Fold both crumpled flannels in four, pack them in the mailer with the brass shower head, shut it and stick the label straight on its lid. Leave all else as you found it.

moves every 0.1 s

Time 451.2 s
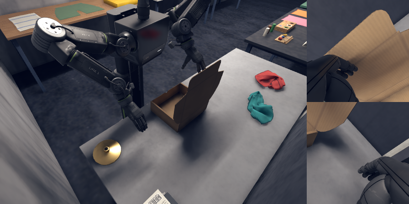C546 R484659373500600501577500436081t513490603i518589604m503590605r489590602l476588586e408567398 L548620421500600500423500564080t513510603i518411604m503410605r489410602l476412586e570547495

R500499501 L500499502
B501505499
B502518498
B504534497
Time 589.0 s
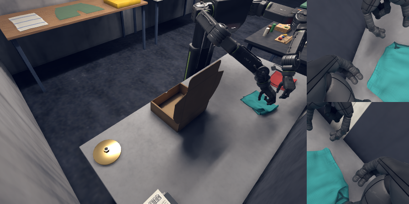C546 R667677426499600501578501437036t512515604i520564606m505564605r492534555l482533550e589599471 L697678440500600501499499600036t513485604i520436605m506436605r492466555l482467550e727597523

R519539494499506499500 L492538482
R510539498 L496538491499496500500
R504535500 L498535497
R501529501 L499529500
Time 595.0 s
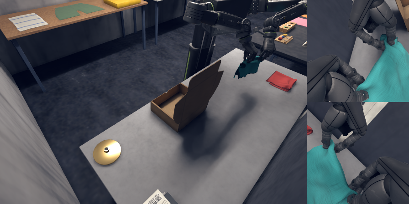C546 R641635471500600500572500430003t512527605i521542605m506543606r492536547l482535542e552572476 L665636478500600500517500599003t514470605i522456606m506454606r492464547l482465542e735573535

hold
hold
hold
hold
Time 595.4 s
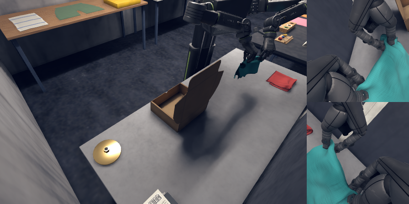C546 R641635471500600500572500430003t512527605i521542605m506543606r492536547l482535542e552572476 L665636478500600500517500599003t514470605i522456606m506454606r492464547l482465542e735573535

hold
hold
hold
hold
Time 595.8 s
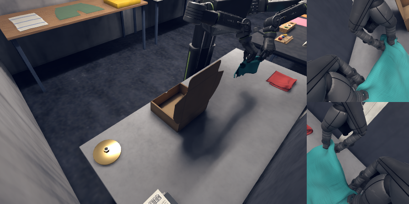C546 R641635471500600500572500430003t512527605i521542605m506543606r492536547l482535542e552572476 L665636478500600500517500599003t514470605i522456606m506454606r492464547l482465542e735573535

hold
hold
hold
hold
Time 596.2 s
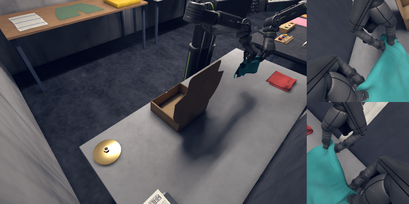C546 R641635471500600500572500430003t512527605i521542605m506543606r492536547l482535542e552572476 L665636478500600500517500599003t514470605i522456606m506454606r492464547l482465542e735573535

hold
hold
hold
hold
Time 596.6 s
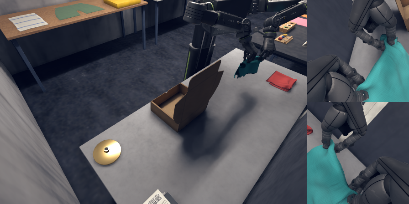C546 R641635471500600500572500430003t512527605i521542605m506543606r492536547l482535542e552572476 L665636478500600500517500599003t514470605i522456606m506454606r492464547l482465542e735573535

hold
hold
hold
hold
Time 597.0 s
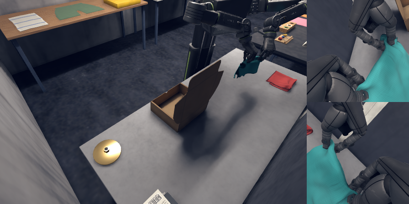C546 R641635471500600500572500430003t512527605i521542605m506543606r492536547l482535542e552572476 L665636478500600500517500599003t514470605i522456606m506454606r492464547l482465542e735573535

hold
hold
hold
hold
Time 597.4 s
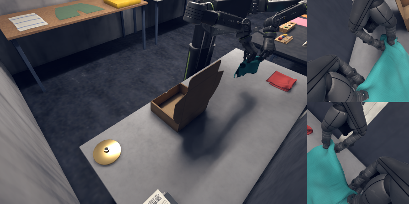C546 R641635471500600500572500430003t512527605i521542605m506543606r492536547l482535542e552572476 L665636478500600500517500599003t514470605i522456606m506454606r492464547l482465542e735573535

hold
B499495502
B497486505
B494475508
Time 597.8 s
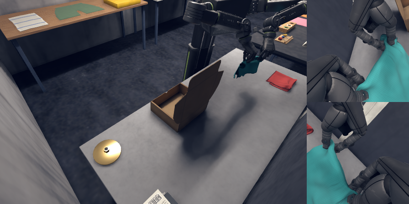C546 R641635471499600500572500431003t512527605i521542605m506543606r492536547l482535542e550572475 L664636478499600500517500599003t514470605i522456606m506454606r492464547l482465542e733573535

B491465511
B489456514
B488449517
B486442519
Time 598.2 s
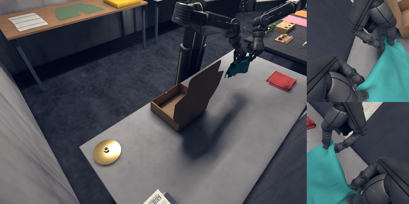C546 R624635470500600500575500434003t512527605i521542605m506543606r492536547l482535542e536572472 L647635479500600500512500599003t514470605i522456606m506454606r492464547l482465542e717573538

L501500501 B485437521
B484433522
B484432523
B484431523
